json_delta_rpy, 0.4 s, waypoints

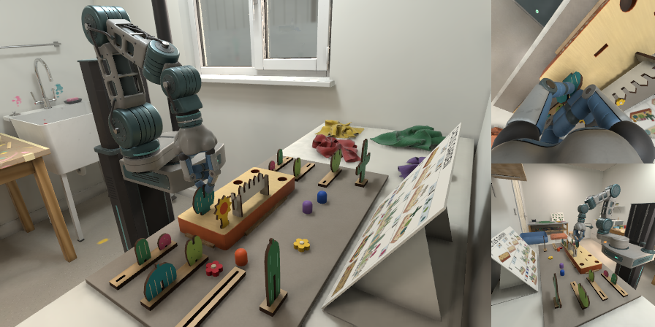R 360 -181 128, 13 -1 -99, 99 -5 14, 1, tips 0 -9 157, -23 0 96, 0 11 159, 16 0 126. Base. Camera 839 -701 477, -51 76 -39, 84 53 -6

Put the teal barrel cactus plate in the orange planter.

{"arm": {"position": {"x": -0.9, "y": 0.4, "z": -10.2}, "rotation": {"roll": 0.2, "pitch": -0.5, "yaw": 0.0}, "grip": 0.00, "thumb": {"thumb_x": 0.0, "thumb_y": 6.0, "thumb_z": -3.2}, "index": {"index_x": -0.7, "index_y": 0.0, "index_z": 2.9}, "middle": {"middle_x": 0.0, "middle_y": -7.7, "middle_z": -3.8}, "ring": {"ring_x": 3.4, "ring_y": 0.0, "ring_z": -4.5}}}
